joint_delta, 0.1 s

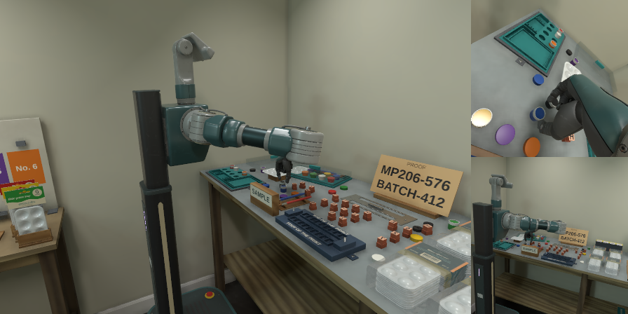R joints 79 56 -90 111 106 -54 -44, 442 -82 64, -1 1 -100, 0 100 1, 24, tips 15 20 124, 15 74 125, 6 43 74, -10 40 66, -22 39 59. Torso joints 640. Base. Camera -270 -1091 488, 42 87 -25, 90 -44 -4

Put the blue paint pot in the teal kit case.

R496497497498492505501501t500500500i500499500m500500499r500500500l500500500 B500500500
